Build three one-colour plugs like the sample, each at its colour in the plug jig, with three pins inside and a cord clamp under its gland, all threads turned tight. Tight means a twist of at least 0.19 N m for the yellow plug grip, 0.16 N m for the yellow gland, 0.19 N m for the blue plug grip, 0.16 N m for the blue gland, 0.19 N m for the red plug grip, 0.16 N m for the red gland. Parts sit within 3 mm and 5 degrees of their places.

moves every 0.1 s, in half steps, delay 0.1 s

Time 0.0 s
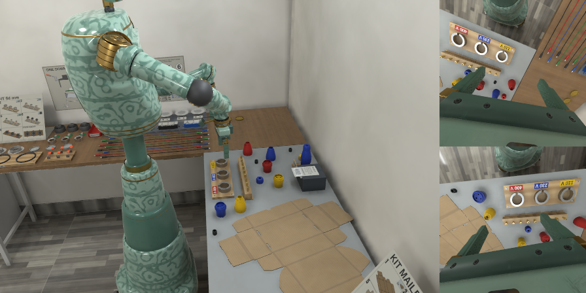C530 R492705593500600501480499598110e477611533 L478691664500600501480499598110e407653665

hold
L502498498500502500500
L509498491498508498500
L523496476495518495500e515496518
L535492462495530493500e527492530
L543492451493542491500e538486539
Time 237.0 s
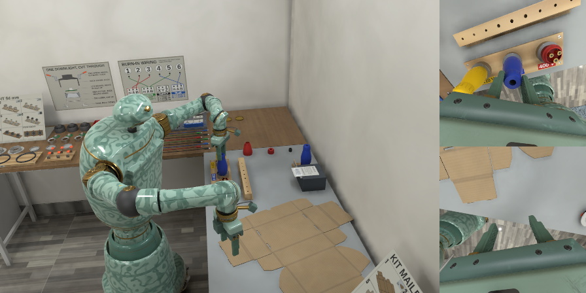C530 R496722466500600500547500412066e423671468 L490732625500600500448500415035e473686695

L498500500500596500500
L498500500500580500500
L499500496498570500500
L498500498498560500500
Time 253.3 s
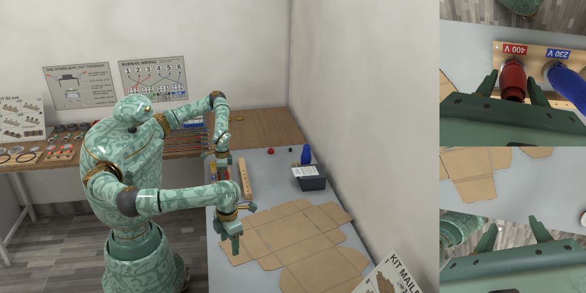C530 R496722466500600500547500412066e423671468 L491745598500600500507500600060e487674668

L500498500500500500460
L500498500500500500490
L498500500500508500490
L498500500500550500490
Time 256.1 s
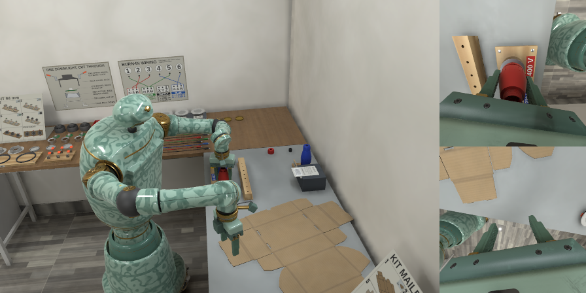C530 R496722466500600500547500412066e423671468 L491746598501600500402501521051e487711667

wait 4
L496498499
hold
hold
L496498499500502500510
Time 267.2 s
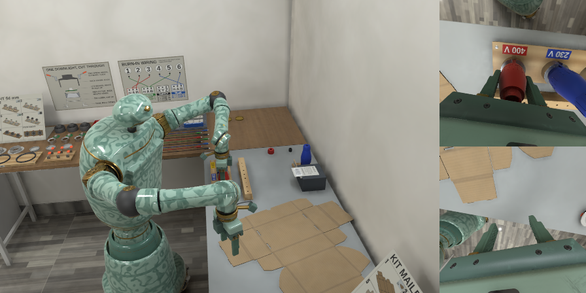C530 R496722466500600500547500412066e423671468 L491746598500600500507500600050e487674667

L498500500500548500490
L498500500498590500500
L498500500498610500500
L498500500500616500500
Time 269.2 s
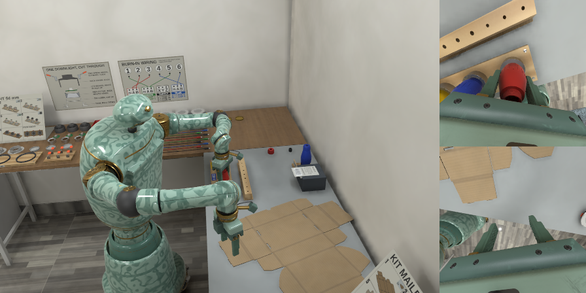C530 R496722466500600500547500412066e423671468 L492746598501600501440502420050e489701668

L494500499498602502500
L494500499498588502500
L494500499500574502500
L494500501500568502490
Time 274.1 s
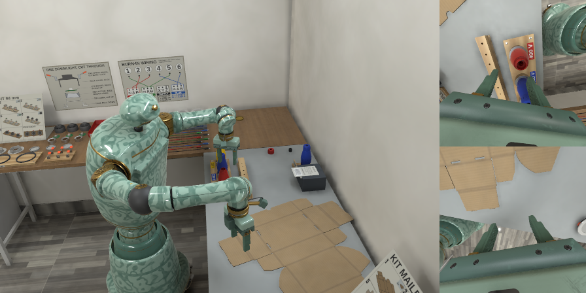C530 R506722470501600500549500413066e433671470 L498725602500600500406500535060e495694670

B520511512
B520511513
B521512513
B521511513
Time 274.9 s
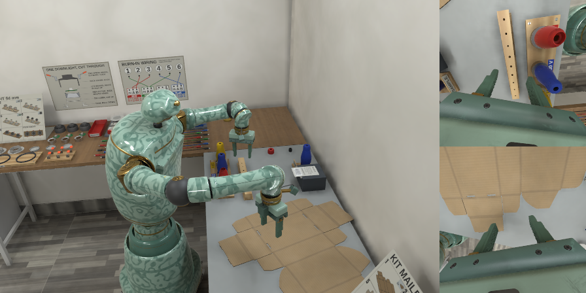C530 R533722484500600500556500417066e461671479 L516725615500600500404500529060e508694682

B514507508
B512506507
B510505506
B507504504
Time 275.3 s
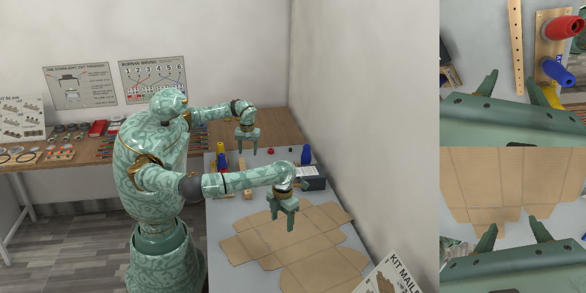C530 R543722489500600500558500418066e470671482 L522725620500600500403500526060e513694687

hold
hold
hold
L519506521500492500473
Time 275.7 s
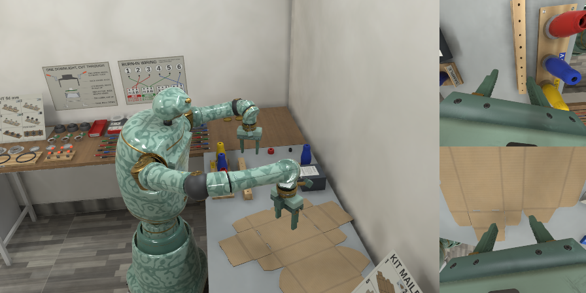C530 R546722491500600500558500419066e473671484 L524725621500600500403500525060e514694688

L543514544500482500500
L560520564500464500500
L568522573500446500500
L572524576500436500500
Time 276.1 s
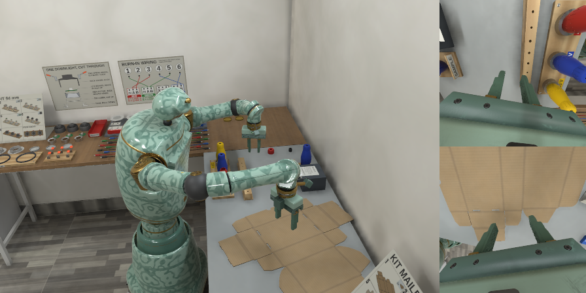C530 R546722491500600500558500419066e473671484 L531727629499600500401499512033e511696694

L572524576502436498500
L572522576502436498500
L574522576502436498500
L575524578500434498500
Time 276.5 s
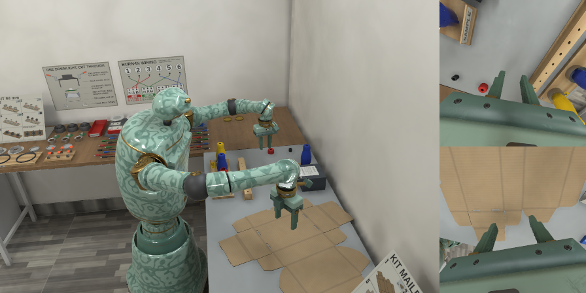C530 R546722491501600500558500419066e473671483 L547733645499600500406499467033e506699701

L572524576500436498500
L575524578502436498500
L574522576502436498500
L574522576502436498500
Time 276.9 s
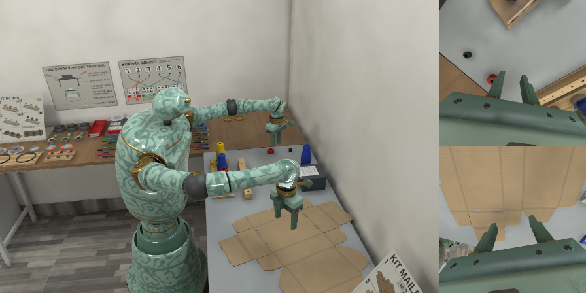C530 R546722491501600500558500419066e473671483 L562738661499600500431499428033e505700702

L574524576502436498500
L572532572502436498500
L565544565502440498500
L543554544502458498500
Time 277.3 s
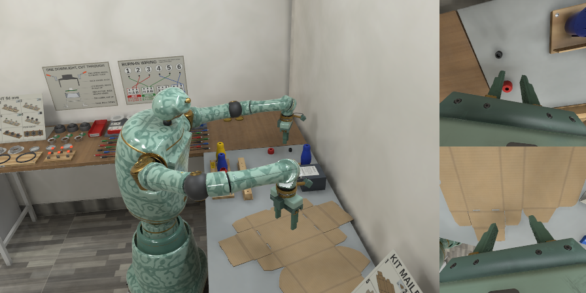C530 R546722491501600500558500419066e473671484 L577744677499600499471499404033e509701696

L524554525503476495500
L512534510503490495500
hold
L500500500500500498500
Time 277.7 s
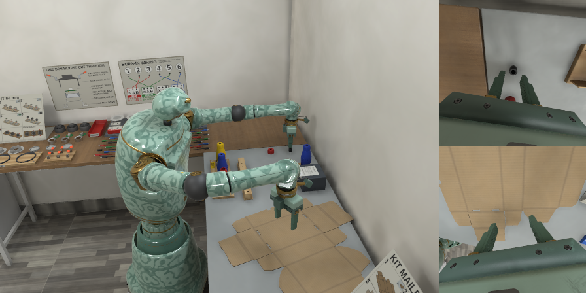C530 R546722491500600500558500419066e473671484 L584754684499600500491500400033e512704690

L498498500
L500500500
L499512496
L499526496
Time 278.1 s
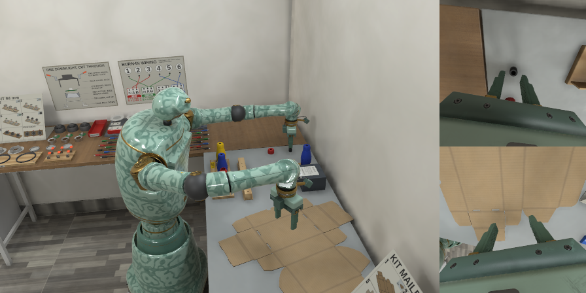C530 R546722491500600500558500419066e473671484 L584754684500600500492500400033e512704690

L500530498
L498524500
hold
L498502500
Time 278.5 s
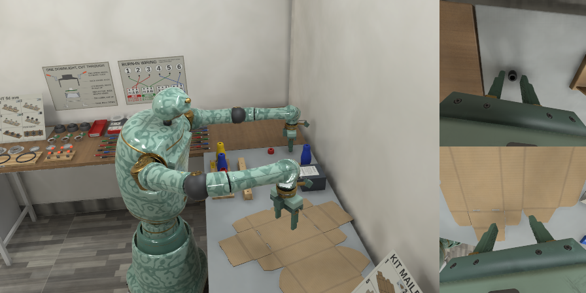C530 R546722491500600500558500419066e473671484 L584760683500600500492500400033e512707690

hold
hold
L500498498500500500467
hold
hold
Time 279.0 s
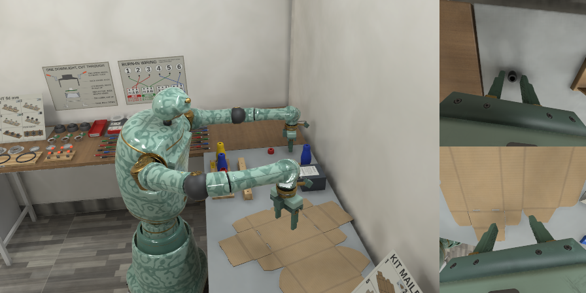C530 R546722491500600500558500419066e473671484 L584760683500600500491500400020e512707690

hold
L498482500
L493450497
L479420481500498500500
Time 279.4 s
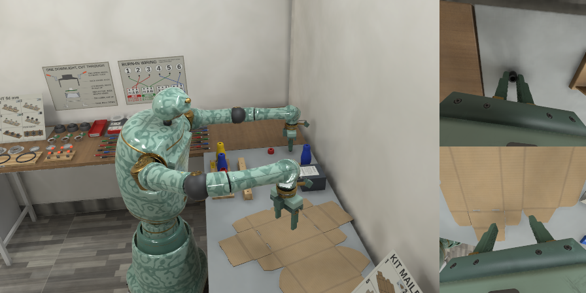C530 R546722491500600500558500419066e473671484 L584758683500600500491500400017e512706690

L453408459500496500500
L428418436500494502500
L411442423498492502500
L402460412499492504500
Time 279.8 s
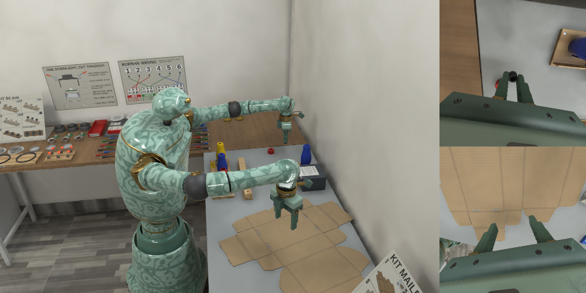C530 R546722491500600500558500419066e473671484 L573741673502600501495501400017e508701698

L397470409499492504500
L395474409499492504500
L395474409499492504500
L397474409498492502500
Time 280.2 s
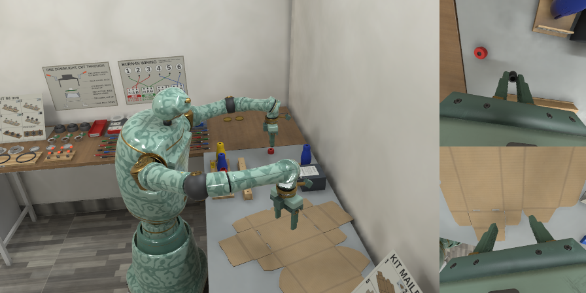C530 R546722491500600500558500419066e473671484 L552735654501600501501501400017e504697705

L397474407498492502500
L397474407498492502500
L397474409500492502500
L395474407500494502500
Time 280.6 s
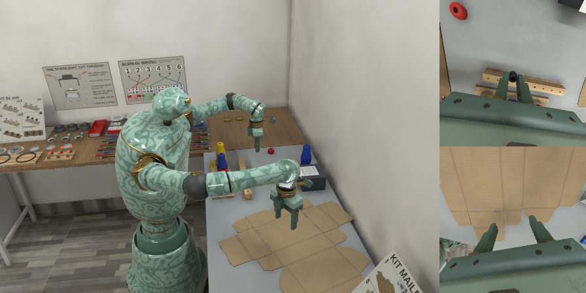C530 R546722491500600500558500419066e473671484 L532730635501600500506500400017e506691702

L397474407501494504500
L397474407498492502500
L395474407498492502500
L397476411498492502500
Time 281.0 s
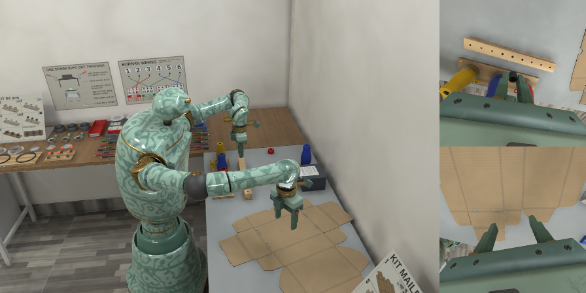C530 R546722491500600500558500419066e473671484 L511724616501600501512500401017e513681689

L402478412500494502500
L418494428498496502500
L444520450
L470528474498498502500
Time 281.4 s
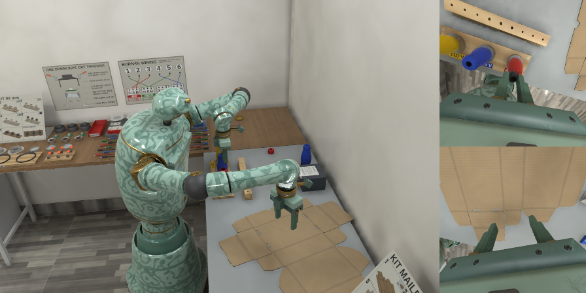C530 R545722491500600500558500419066e473671484 L493722599501600501515501401017e518671668

L486516490
hold
L498500500
hold
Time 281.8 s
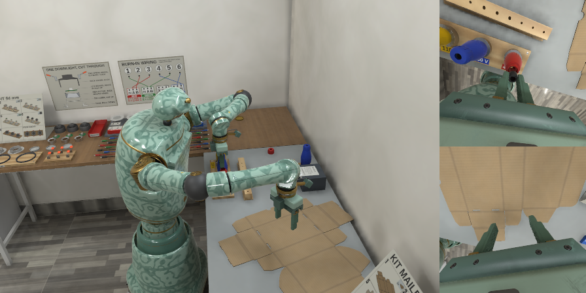C530 R546722491500600500558500419066e473671484 L490725597500600500516500401017e519673663

hold
L502504502
L502506502
L502506502
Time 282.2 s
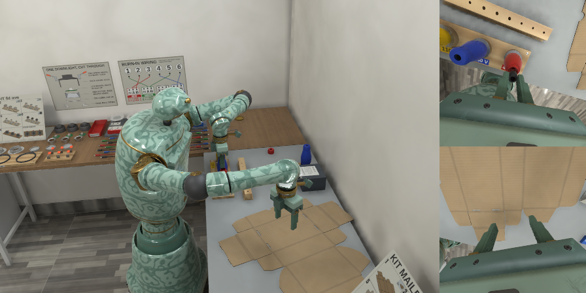C530 R546722491500600500558500419066e473671484 L491726597500600500516500401017e519673663

L500508502
L500512500
L498514500
L498516500
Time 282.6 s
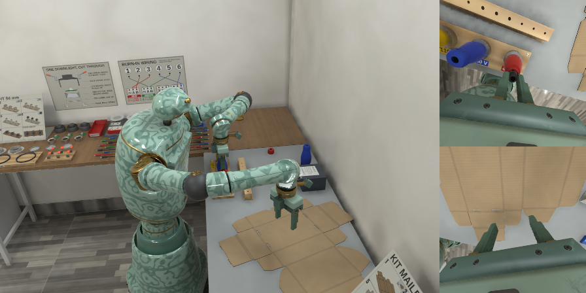C530 R546722491500600500558500419066e473671484 L491728597500600500516501401017e519675663

L498514500
hold
hold
hold
L498502500500500500531
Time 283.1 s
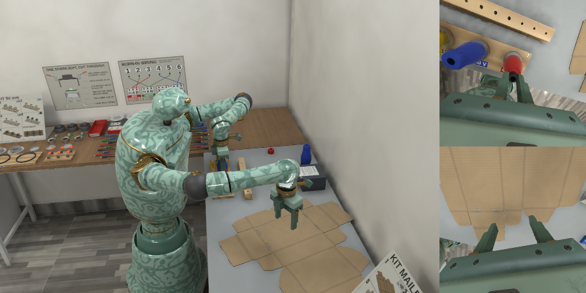C530 R546722491500600500558500419066e473671484 L491730597500600500516500401017e520677663

hold
hold
hold
L500484502
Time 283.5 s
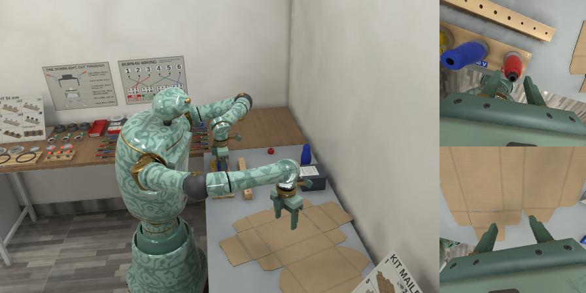C530 R546722491500600500558500419066e473671484 L491731597500600501516501401048e520677663

L503458506500498500500
L515450522500492500500
L533462545500482500500
L551486567500472500500
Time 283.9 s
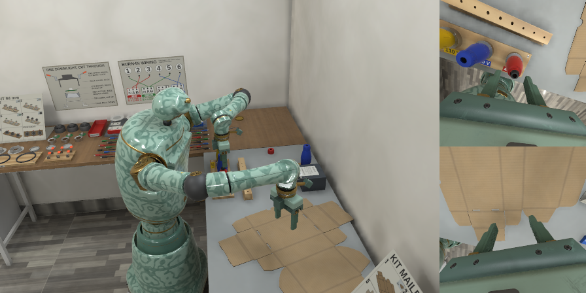C530 R545722491501600500558500419066e473671484 L493723600500600500520500402048e518672666

L563508581500464500500
L568522589500458500500
L569526591502456500500
L569528591502456500500
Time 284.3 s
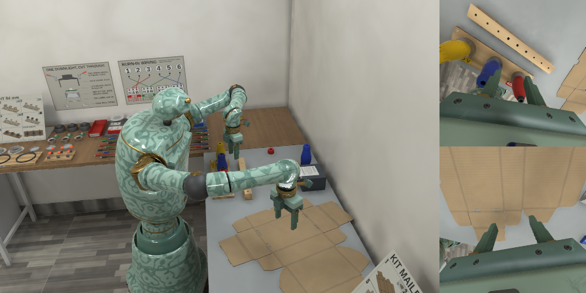C530 R546722491500600500558500419066e473671484 L507725617499600499545500411048e513675687

L568528589502458498500
L570528590502458498500
L569528591502458500500
L570528590502456500500
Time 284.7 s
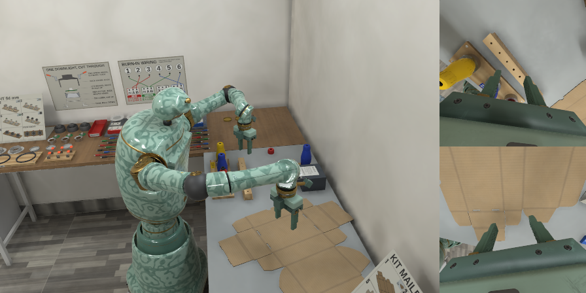C530 R546722491501600500558500419066e473671483 L521731636499600500570500429048e503681704

L570528590502456498500
L570528590502458498500
L569528591502458498500
L570528590502456500500
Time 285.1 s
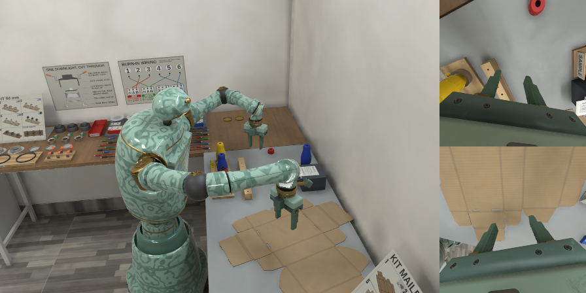C530 R546722491501600500558500419066e473671484 L535737655499600499589500454048e495686713

L570528588502456500500
L568532589502458498500
L566540585502460498500
L553546569502470498500
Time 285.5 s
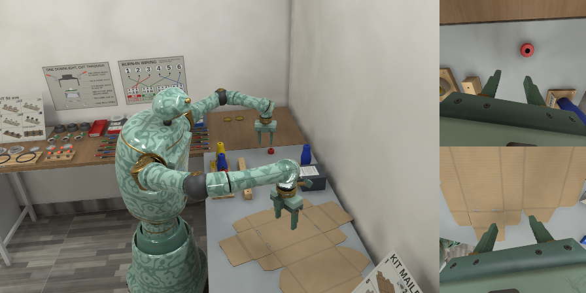C530 R546722491501600500558500419066e473671483 L550743674499600499599501483048e492689716

L535552541502482498500
L515544520502492498500
L505522507
hold
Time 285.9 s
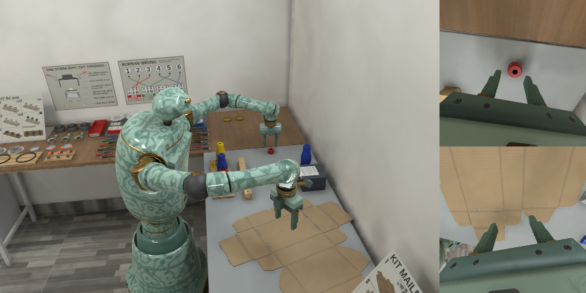C530 R546722491500600500558500419066e473671484 L556753682499600500600501495048e493693716

hold
hold
hold
L502510500
L504522501
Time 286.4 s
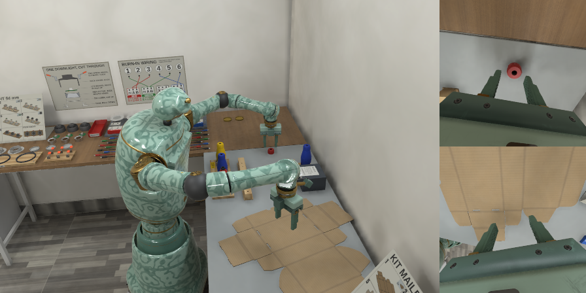C530 R546722491500600500558500419066e473671484 L556753682500600500600500495048e493693716

L504532501
L500536502
L498530500
L498522498
